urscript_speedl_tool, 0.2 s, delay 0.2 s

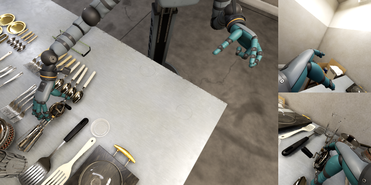R -355 712 283, 15 94 -30, -47 -19 -86, 96, tips 22 -23 118, 23 103 125, 4 98 126, -13 115 119, -33 115 95. L 317 445 365, -58 28 -77, -69 35 64, 96, tips 15 12 123, 23 -106 124, 6 -106 125, -10 -40 66, -21 -39 59. Camera 1525, 1 89 46, 100 -2 0

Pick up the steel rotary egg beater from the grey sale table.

speedl(in_tool([0.007, 0.004, -0.027, 0.00, 0.00, 0.00]), a=5) # right
rq_move(6) # right
set_thumb([0.000, 0.000, 0.000]) # right
set_index([0.000, 0.000, 0.000]) # right
set_middle([0.000, 0.000, 0.000]) # right
set_ring([0.000, 0.000, 0.000]) # right
set_little([0.000, 0.000, 0.000]) # right
speedl(in_tool([0.001, 0.001, 0.002, 0.00, 0.00, 0.00]), a=5) # left
rq_move(0) # left
set_thumb([0.000, 0.000, 0.000]) # left
set_index([0.000, 0.000, 0.000]) # left
set_middle([0.000, 0.000, 0.000]) # left
set_ring([0.000, 0.000, 0.000]) # left
set_little([0.000, 0.000, 0.000]) # left
